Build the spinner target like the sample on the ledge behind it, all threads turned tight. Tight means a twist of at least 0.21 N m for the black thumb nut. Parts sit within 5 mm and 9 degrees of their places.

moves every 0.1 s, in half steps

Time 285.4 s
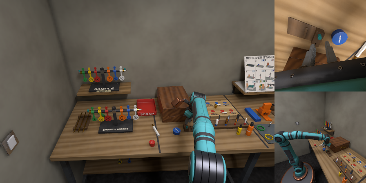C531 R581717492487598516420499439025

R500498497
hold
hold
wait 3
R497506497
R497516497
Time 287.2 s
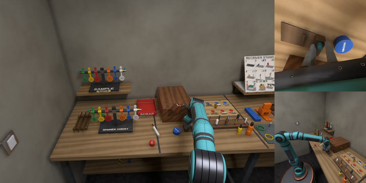C531 R580728492487598516420499440025

hold
hold
hold
R500494497
R500488497
R500478497
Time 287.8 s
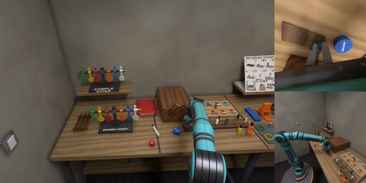C531 R580727492487598516420499440011

R500466497
R499452499
R497440500
R487432501500496500500
R474428504501492499500
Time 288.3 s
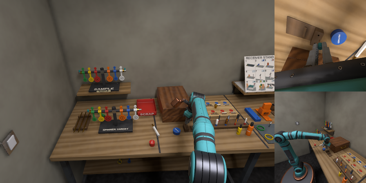C531 R580717492487598516421499439011

R457430506500486500500
R440436511501482501500
R421444514501476501500
R403450517501470501500
R391454520500466500500
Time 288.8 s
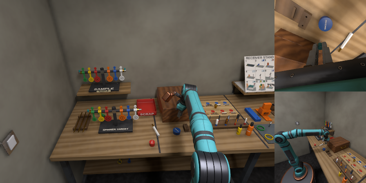C531 R563702496485598514433500426011

R384458521499464501500
R383460522499464501500
R381460523500464503500
R380458522500464503500
R380460522500464503500
